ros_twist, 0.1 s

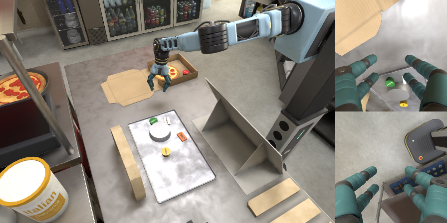R 382 -215 162, 0 0 -100, -87 50 0, 46, tips 19 -31 131, 19 31 131, -19 31 131, -19 -31 131. L 316 616 108, -11 17 -98, -50 -86 -10, 46, tips 19 31 131, 19 -31 131, -19 -31 131, -19 31 131. Base. Camera -440 944 811, 61 -31 -73, -45 -89 0

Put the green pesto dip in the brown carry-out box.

right_twist: {linear: {x: 0.000, y: 0.000, z: 0.000}, angular: {x: 0.00, y: 0.00, z: 0.00}}
right_gripper: {position: 0.046}
right_thumb: {thumb_x: 0.000, thumb_y: 0.000, thumb_z: 0.000}
right_index: {index_x: 0.000, index_y: 0.000, index_z: 0.000}
right_middle: {middle_x: 0.000, middle_y: 0.000, middle_z: 0.000}
right_ring: {ring_x: 0.000, ring_y: 0.000, ring_z: 0.000}
left_twist: {linear: {x: -0.226, y: 0.152, z: -0.039}, angular: {x: -0.31, y: -0.27, z: 0.95}}
left_gripper: {position: 0.046}
left_thumb: {thumb_x: 0.000, thumb_y: 0.000, thumb_z: 0.000}
left_index: {index_x: 0.000, index_y: 0.000, index_z: 0.000}
left_middle: {middle_x: 0.000, middle_y: 0.000, middle_z: 0.000}
left_ring: {ring_x: 0.000, ring_y: 0.000, ring_z: 0.000}
cmd_vel: {linear: {x: 0.000, y: 0.000}, angular: {z: 0.00}}
